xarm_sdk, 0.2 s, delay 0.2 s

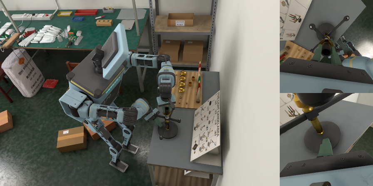R 462 48 32, 81 -24 -54, -29 -96 -1, 0. L 519 49 248, 0 0 -100, -77 -64 0, 28. Base. Camera 950 -772 1445, -41 54 -73, 86 49 -12
right.set_servo_cartesian([461.6, 47.8, 31.6, -179.1, -57.5, -17.4])
right.set_gripper_position(0)
left.set_servo_cartesian([519.2, 48.9, 247.6, -180.0, -0.1, -50.3])
left.set_gripper_position(219)
base.move(0.0, 0.0, 0.0)

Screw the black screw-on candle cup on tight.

right.set_servo_cartesian([463.5, 44.7, 16.1, -180.3, -55.3, -16.4])
left.set_servo_cartesian([521.5, 49.5, 246.7, -180.0, -0.1, -50.3])
left.set_gripper_position(312)
